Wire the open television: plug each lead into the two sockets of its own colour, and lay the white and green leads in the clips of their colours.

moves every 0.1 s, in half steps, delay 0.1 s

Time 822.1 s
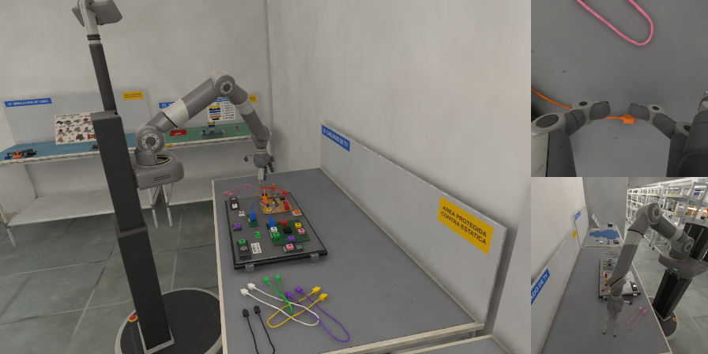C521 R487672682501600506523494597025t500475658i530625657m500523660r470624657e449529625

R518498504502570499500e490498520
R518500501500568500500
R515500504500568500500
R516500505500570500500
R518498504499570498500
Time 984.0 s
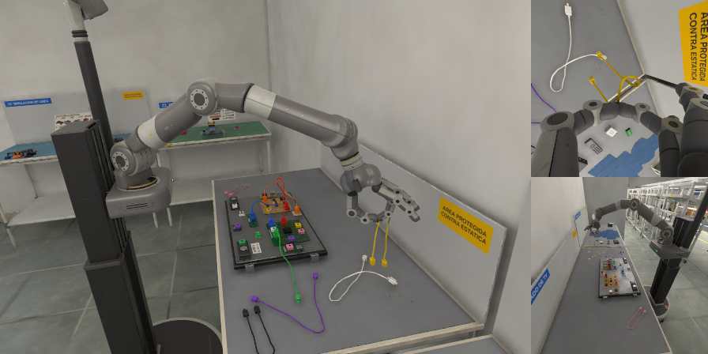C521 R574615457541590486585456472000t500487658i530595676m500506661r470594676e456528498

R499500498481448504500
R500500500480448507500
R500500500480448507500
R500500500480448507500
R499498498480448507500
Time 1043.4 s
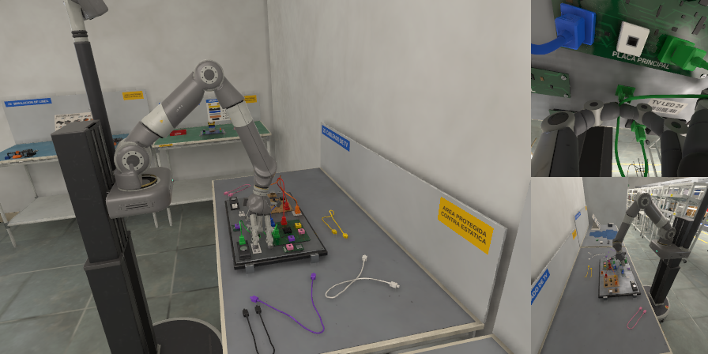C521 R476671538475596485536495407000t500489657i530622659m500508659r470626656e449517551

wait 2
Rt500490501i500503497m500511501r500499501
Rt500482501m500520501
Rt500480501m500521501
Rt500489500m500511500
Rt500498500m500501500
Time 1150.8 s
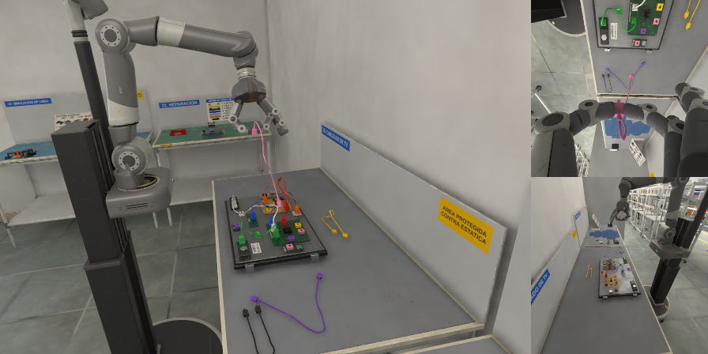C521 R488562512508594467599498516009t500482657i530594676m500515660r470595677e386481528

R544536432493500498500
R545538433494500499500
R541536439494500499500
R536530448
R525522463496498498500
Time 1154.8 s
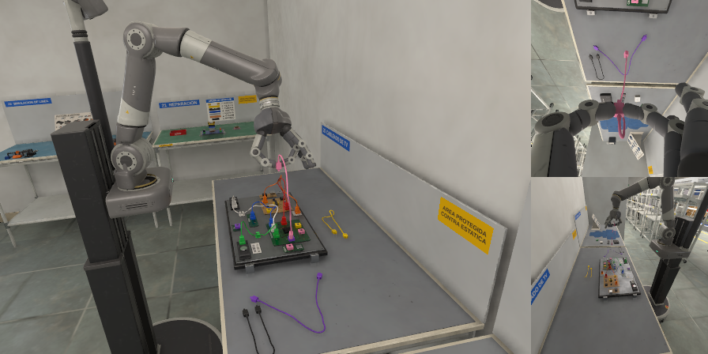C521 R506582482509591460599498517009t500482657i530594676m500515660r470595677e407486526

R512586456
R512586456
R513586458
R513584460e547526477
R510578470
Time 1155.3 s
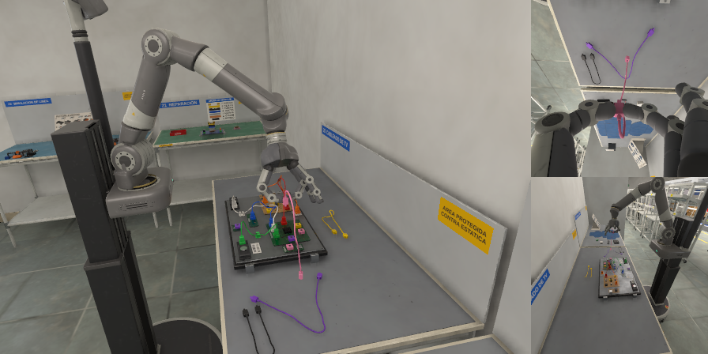C521 R509606470508592460599498516009t500482657i530594676m500515660r470595677e421491523

R507570480
R507562492
R505554504
R505548514
R507544525
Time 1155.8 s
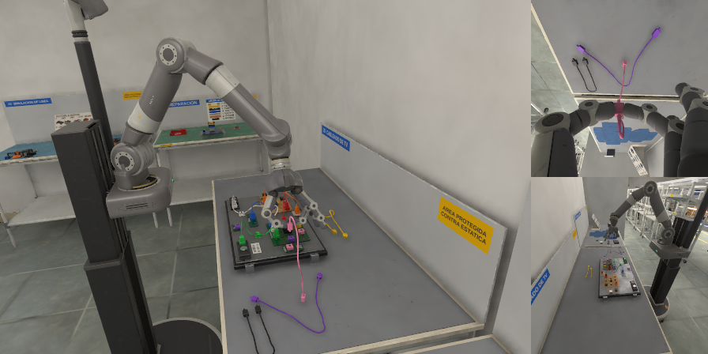C521 R511625467508591461599498517009t500482657i530594676m500515660r470595677e432498519

R509538541
R509532556
R510528560
R511528564
R514526568
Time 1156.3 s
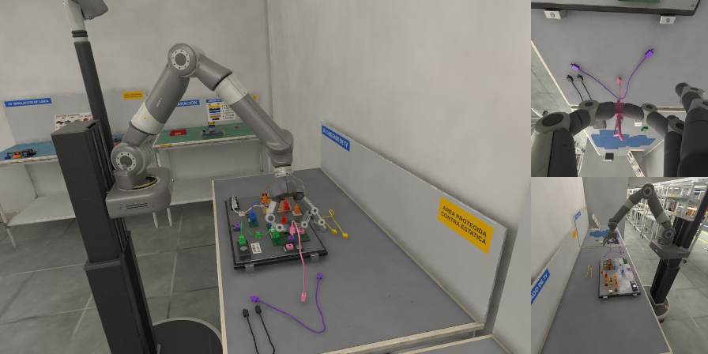C521 R514634480509591460599498517009t500482657i530594676m500515660r470595677e438502525

R515526569
R515526569
R516526571
R517524572502500499500
R520522576
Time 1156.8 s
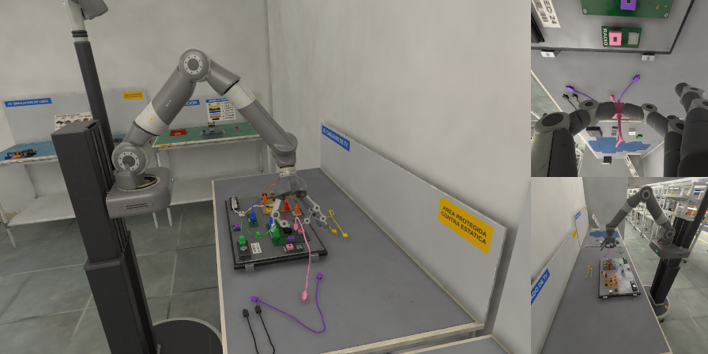C521 R518642500509591460599498517009t500482657i530594676m500515660r470595677e443507534

R520524576
R518524574
R518524574
R516526571
R515530569
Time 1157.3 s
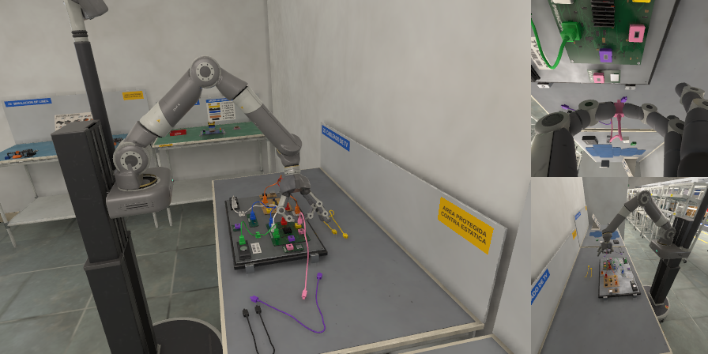C521 R523648521509591461599497516009t500482657i530594676m500515660r470595677e448513544

R511532564500500503500
R509536558
R506540551501498502500
R504540535
R503536520501500502500
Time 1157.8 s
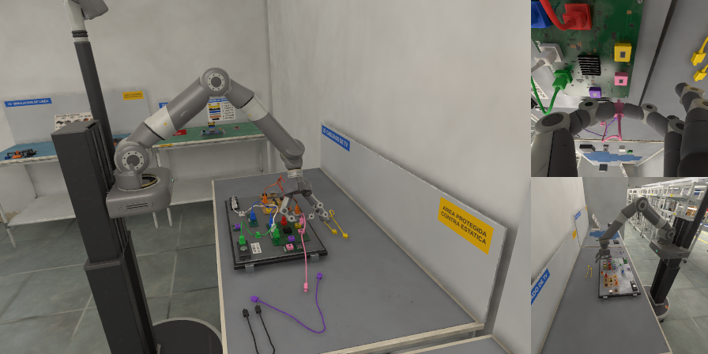C521 R526658537507592461599499517009t500482657i530594676m500515660r470595677e453522553

R502528509
R500520503
hold
hold
hold
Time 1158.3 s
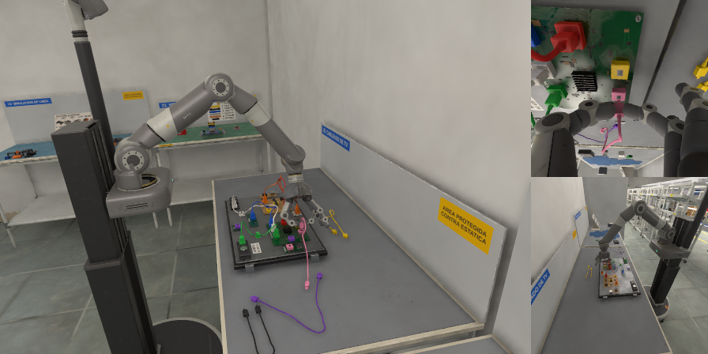C521 R526664539507592461599500517009t500482657i530594676m500515660r470595677e456527555

R500500497
hold
hold
R498502504499498498500
R496504505496498495500
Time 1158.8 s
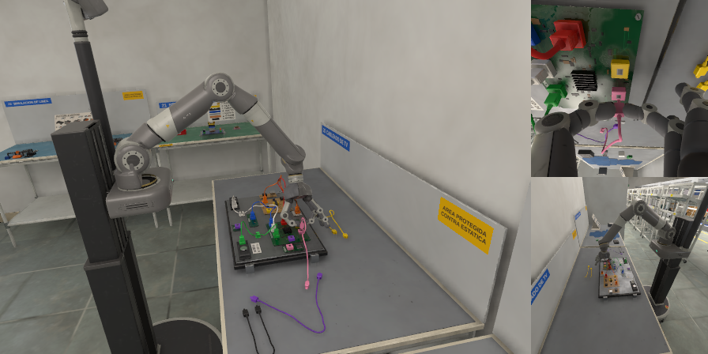C521 R526664538507592461599500517009t500482657i530594676m500515660r470595677e456527555

R498506504
R500506503
R500506497
R499506496
R500506497
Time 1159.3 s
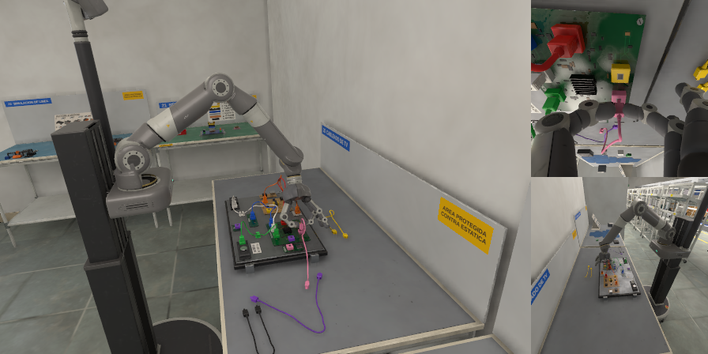C521 R526666539509591460598498518009t500482657i530594676m500515660r470595677e456528557

R500508497
R500510497
R500512497
R500512497
hold
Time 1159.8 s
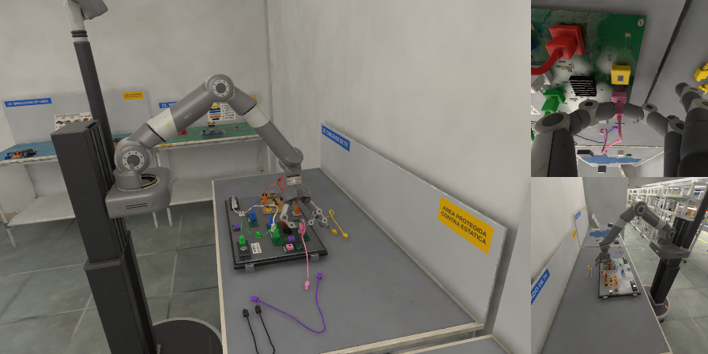C521 R526666539509591460598498518009t500482657i530594676m500515659r470595677e456529557

hold
R501518494
R502526493
R502524493
R501518494
hold
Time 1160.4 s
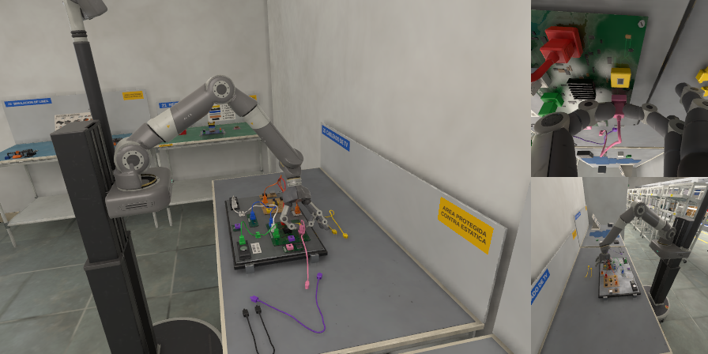C521 R526668539509591460598498518010t500482657i530594676m500515659r470595677e457530558

hold
R501512494
R500508497
R500502497
R499498498500500500500
R499498498
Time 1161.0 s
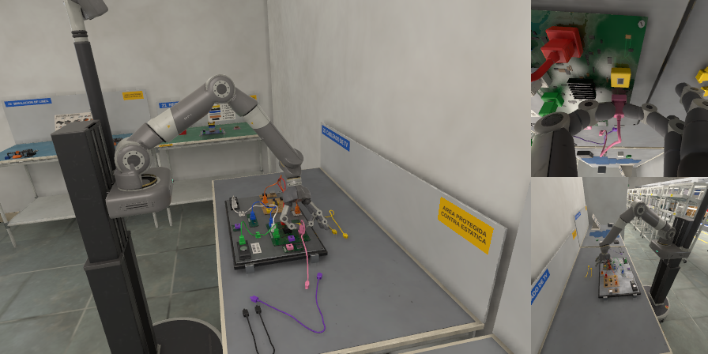C521 R526668539509591460598498518009t500482657i530594676m500515659r470595677e456529558

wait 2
Rt500511494m500480489
Rt500500499m500499500
Rt500498500m500501500
Rt500497500m500502500
Rt500497500m500503500
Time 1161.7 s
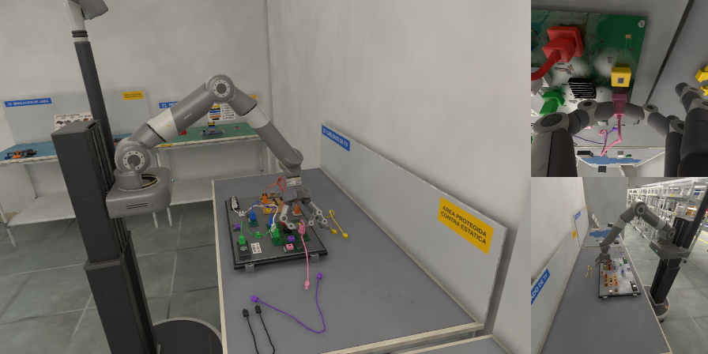C521 R526667539509591460598498518013t500480657i530594676m500517660r470595677e456529558

Rt500494500i500509496m500506500r500509496
Rt500494500i500519490m500507500r500517491
Rt500497500i500520489m500505500r500517490
Ri500518488m500502500r500515490
Ri500513490r500513491
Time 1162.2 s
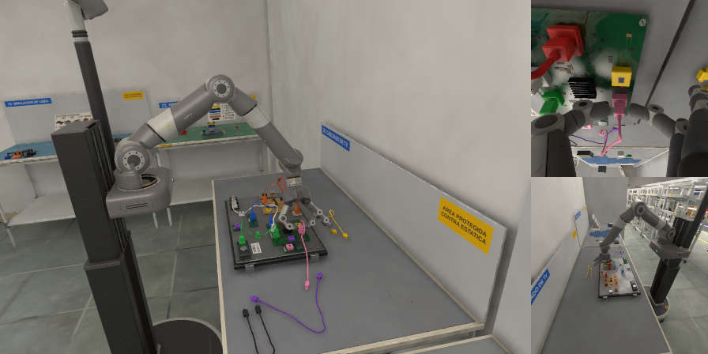C521 R526667539509591460598498518026t500475657i530613667m500523660r470610668e456529558

Rt500500501i500509492r500512490
Ri500506495
Rr500505496
Rr500503498
hold
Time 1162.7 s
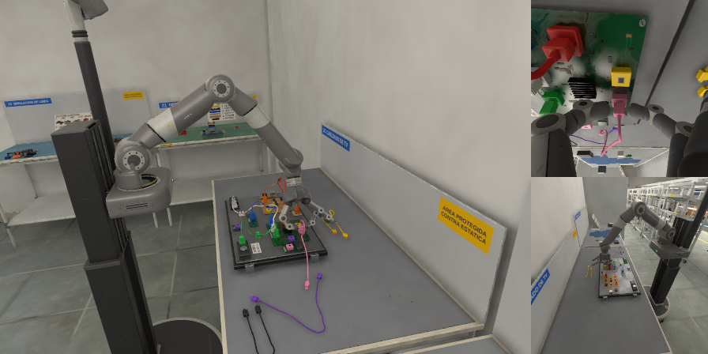C521 R526667539509591460598498518026t500475658i530625657m500524660r470624657e456529558

R499492506
R498482514
R497468522
R495452526500502500500
R496434521500504500500e475462494
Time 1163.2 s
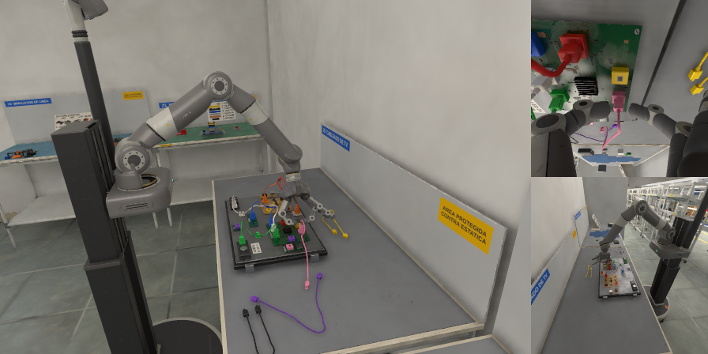C521 R525662542509591460598498517026t500475658i530625657m500524660r470625657e454527558

R496418508500508500500e472456483
R498416491501518502500
R499424476503530500500
R502446463506542501500
R503470455507554500500
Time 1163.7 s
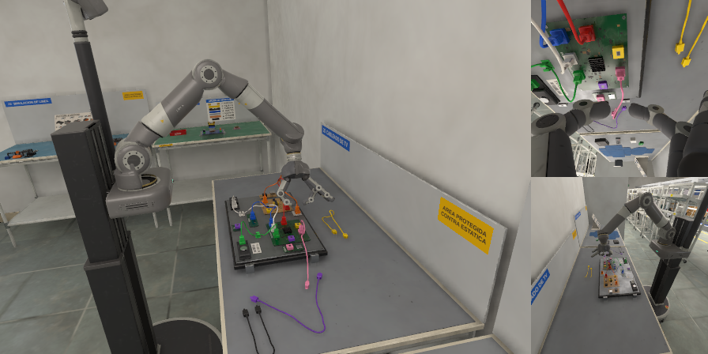C521 R525641541503592460600496499026t500475658i530625657m500524660r470625657e447516554

R504488449507564500500
R504496449507568500500
R501500449508568497500
R500502447508568494500
R502500446505568494500
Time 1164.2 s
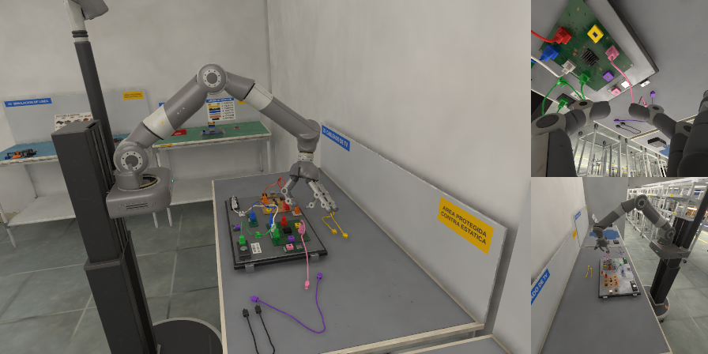C521 R525639528483595472580497441026t500475658i530625657m500524660r470625657e453519546

R501500449505568494500
R499500448505568494500
R499498448504568492500
R500498447503568490500
R499500448500568490500
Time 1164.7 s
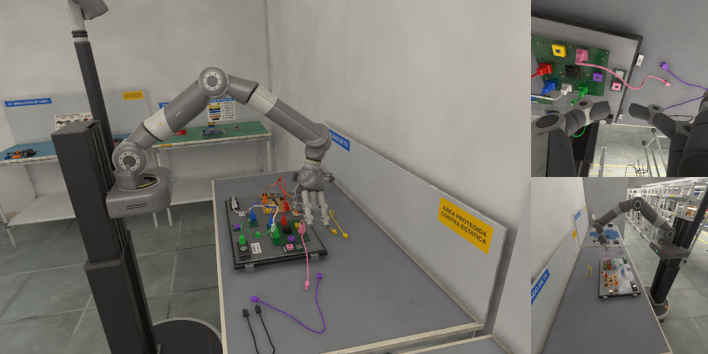C521 R525638514477597490526496403026t500475658i530625657m500524660r470625657e456522537

R499500448498568491500
R499500448498568491500
R498500451498568491500
R498500451496568491500
R500500450494568492500
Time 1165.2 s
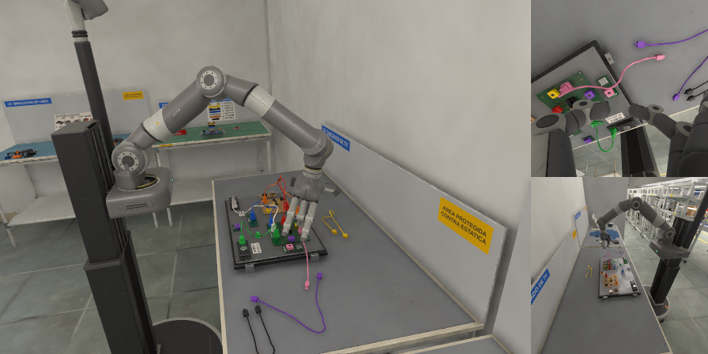C521 R524639500483599502460495409026t500475658i530625657m500524660r470625657e457521531

R498500451492568493500
R497500450492566493500
R498500451492566496500e501500494
R499504453492566496500
R499514453492562496500
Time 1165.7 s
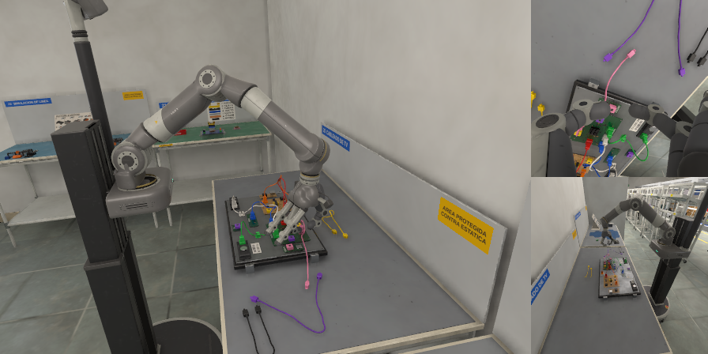C521 R524639486491600504412494453026t500475658i530625657m500524660r470625657e457522529

R497536457492552499500
R499560463493542500500
R500584467494532499500
R500600470496522498500
R499600476497514500500
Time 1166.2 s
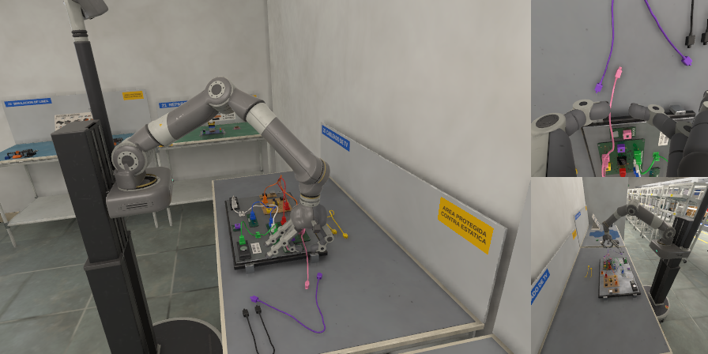C521 R524654475493600501400493495026t500475658i530625657m500524660r470625657e463531528

R498588481499510498500
R499566488499506498500
R498540494
R497520500
R500506500499500498500
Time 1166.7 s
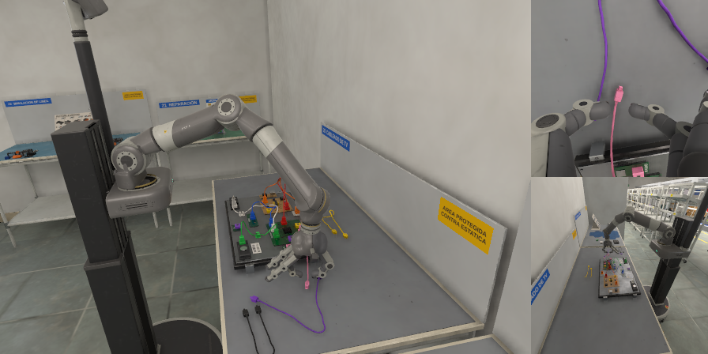C521 R524673471493600501400493502026t500475658i530624657m500524660r470625657e469545524

R500500500
hold
hold
R500512500
R498524501
R498530501500502500500
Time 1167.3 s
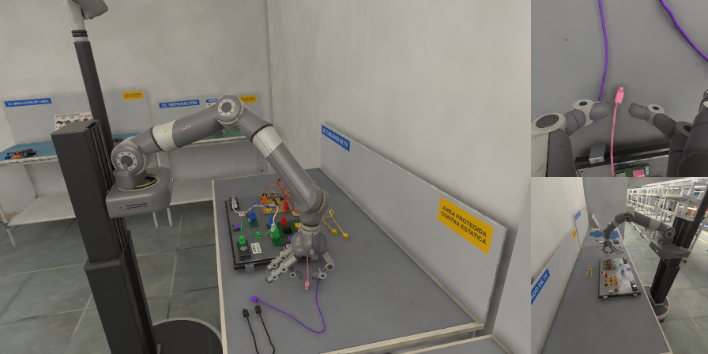C521 R524674471493600500400493502026t500475658i530624657m500524660r470625657e470546524

R502528499
R500524500
R500520500
R500510500
hold
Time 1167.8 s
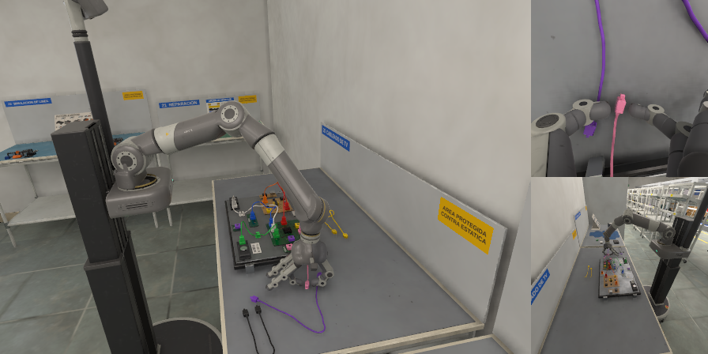C521 R524681471493600500400493503025t500475658i530624657m500524660r470625657e471551523

hold
Rt500503500m500496500
Rt500504500m500495500
Rm500495500
Rt500504500m500495500
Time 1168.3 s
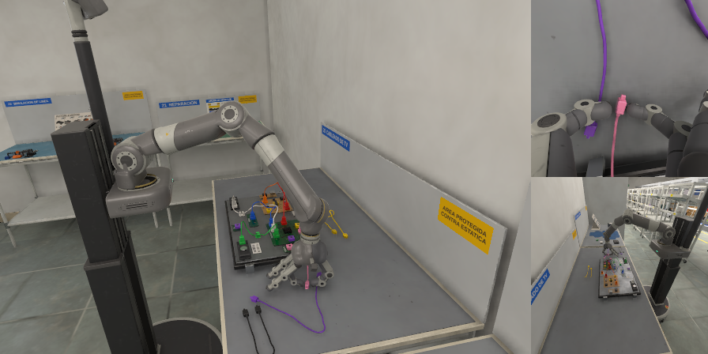C521 R524682471494600500400494503020t500477658i530624657m500520660r470625657e471551523

Rm500495500
Rt500503500m500495500
Rt500503500m500495500
Rt500504500m500495500
Rt500501500m500498499
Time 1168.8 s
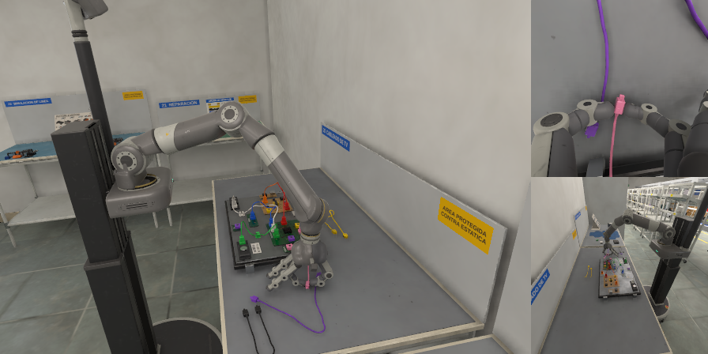C521 R524682471494600500400494503010t500481658i530624657m500514660r470625657e471551523

Rt500503499i500498502m500494497r500497502
Rt500506497i500493506m500490494r500493506
Ri500492507m500489494r500492507
Ri500491507r500492506
Ri500492506r500492506
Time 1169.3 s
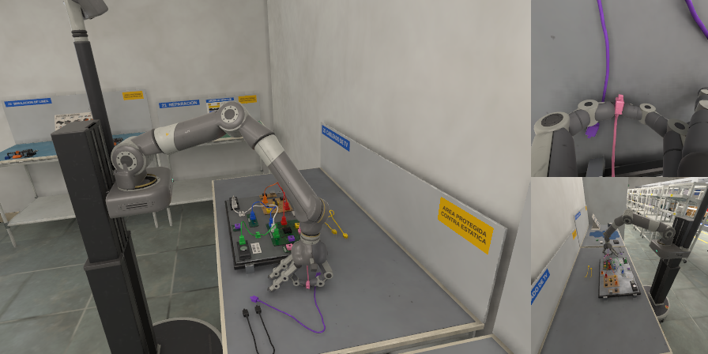C521 R524682471494600500400494503007t500482657i530618663m500512660r470618663e471551523

Ri500492506r500492506
Ri500492505r500492505
Ri500493505r500492505
R500500500i500496502r500495503
R500490500i500496503m500490495r500493504
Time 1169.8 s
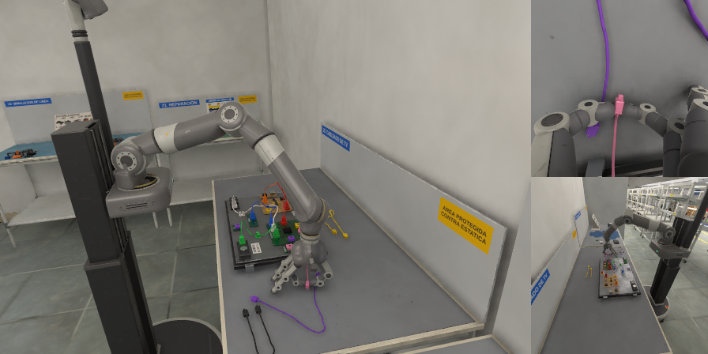C521 R524681471493600500400493503007t500482657i530609670m500512660r470607670e471551523

R501480502500498500500i500499500
R510470513500490500500
R519464526500478503500r500496502
R534468545501462504500
R547476562499450506500
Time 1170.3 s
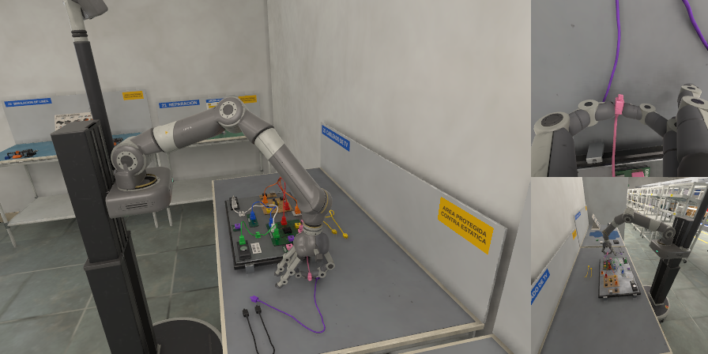C521 R526675475492600499401492490007t500482657i530602674m500512660r470600674e470548525

R557484575498440507500r500497501
R561488584498434507500
R560492583496432505500
R556496578496436505500r500497501
R547502565496448505500
